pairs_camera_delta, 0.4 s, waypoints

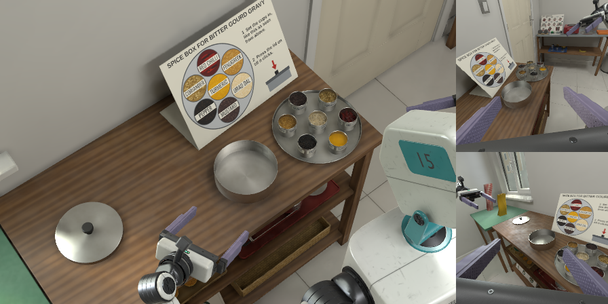R 472 -62 1780, -94 20 28, 9 -64 76, 128. L -24 170 1630, 47 -41 78, 87 38 -32, 128. Base. Camera 1785, -2 -54 -84

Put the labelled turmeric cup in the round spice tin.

base forward=+12 left=+0 turn_left=+0.7
